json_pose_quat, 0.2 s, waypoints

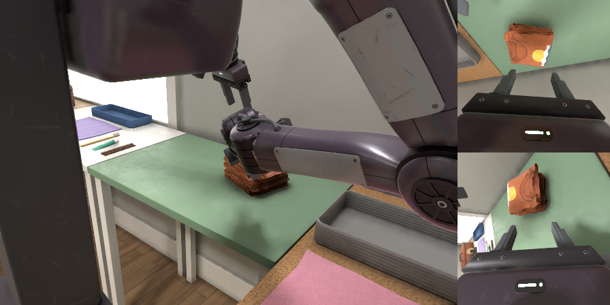R 359 73 163, 59 49 -64, -7 -76 -65, 70. L 460 211 262, 40 0 -92, 14 99 6, 70. Base. Camera -176 -428 482, 64 67 -38, 73 -68 2
{"right": {"position": [0.359, 0.073, 0.163], "rotation": [0.318, -0.894, 0.141, -0.283], "gripper": 0.070}, "left": {"position": [0.460, 0.211, 0.262], "rotation": [0.204, 0.074, 0.976, 0.015], "gripper": 0.070}, "base": [0.000, 0.000, 0.000]}

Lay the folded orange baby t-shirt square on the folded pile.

{"right": {"position": [0.356, 0.074, 0.163]}, "left": {"position": [0.460, 0.211, 0.263], "rotation": [0.205, 0.076, 0.976, 0.018]}}
